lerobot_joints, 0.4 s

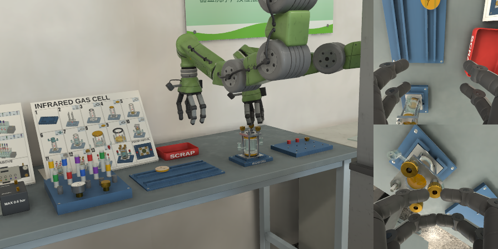R joints -27 2 69 27 128 133 -159, 491 -5 133, -10 -10 -99, 71 -70 0, 12, tips 19 -15 131, 18 14 131, -18 6 130, -18 -6 130. L joints 4 6 56 50 122 146 -63, 561 232 180, 0 0 -100, 100 -1 0, 74, tips 19 45 146, 18 -45 147, -18 -45 146, -18 45 146. Torso joints 830. Base. Camera -702 881 467, 87 -44 -21, -46 -89 -5
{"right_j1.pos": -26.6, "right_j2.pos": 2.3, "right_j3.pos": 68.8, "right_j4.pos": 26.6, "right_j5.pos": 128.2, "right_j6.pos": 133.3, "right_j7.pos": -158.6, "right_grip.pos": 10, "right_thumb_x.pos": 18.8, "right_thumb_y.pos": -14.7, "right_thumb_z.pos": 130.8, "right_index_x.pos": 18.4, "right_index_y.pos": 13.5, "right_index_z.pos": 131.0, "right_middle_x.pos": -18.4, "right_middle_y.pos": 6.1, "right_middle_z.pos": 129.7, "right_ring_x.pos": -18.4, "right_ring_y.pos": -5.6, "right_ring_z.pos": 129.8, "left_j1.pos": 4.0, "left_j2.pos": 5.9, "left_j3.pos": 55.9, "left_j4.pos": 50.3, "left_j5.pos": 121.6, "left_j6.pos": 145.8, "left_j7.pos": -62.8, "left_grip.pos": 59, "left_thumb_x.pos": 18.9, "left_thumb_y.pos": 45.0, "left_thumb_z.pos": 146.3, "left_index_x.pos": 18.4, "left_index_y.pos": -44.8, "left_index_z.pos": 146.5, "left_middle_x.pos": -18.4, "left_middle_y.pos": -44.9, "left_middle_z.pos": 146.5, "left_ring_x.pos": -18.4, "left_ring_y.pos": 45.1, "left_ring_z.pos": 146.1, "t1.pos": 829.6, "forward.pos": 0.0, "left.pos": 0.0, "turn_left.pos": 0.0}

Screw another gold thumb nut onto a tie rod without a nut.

{"right_j1.pos": -25.9, "right_j2.pos": 2.8, "right_j3.pos": 65.5, "right_j4.pos": 30.8, "right_j5.pos": 128.8, "right_j6.pos": 136.6, "right_j7.pos": -140.5, "right_grip.pos": 0, "right_thumb_x.pos": 17.8, "right_thumb_y.pos": -6.2, "right_thumb_z.pos": 126.3, "right_index_x.pos": 20.4, "right_index_y.pos": -0.4, "right_index_z.pos": 123.0, "right_middle_x.pos": -18.4, "right_middle_y.pos": -4.9, "right_middle_z.pos": 122.7, "right_ring_x.pos": -18.4, "right_ring_y.pos": 5.4, "right_ring_z.pos": 122.8, "left_j1.pos": 4.1, "left_j2.pos": 5.9, "left_j3.pos": 55.9, "left_j4.pos": 50.3, "left_j5.pos": 121.6, "left_j6.pos": 145.8, "left_j7.pos": -62.8, "left_grip.pos": 59, "left_thumb_x.pos": 18.9, "left_thumb_y.pos": 45.1, "left_thumb_z.pos": 146.3, "left_index_x.pos": 18.4, "left_index_y.pos": -45.2, "left_index_z.pos": 146.5, "left_middle_x.pos": -18.4, "left_middle_y.pos": -45.3, "left_middle_z.pos": 146.5, "left_ring_x.pos": -18.4, "left_ring_y.pos": 45.7, "left_ring_z.pos": 146.1, "t1.pos": 829.5, "forward.pos": -0.2, "left.pos": 0.0, "turn_left.pos": 0.0}
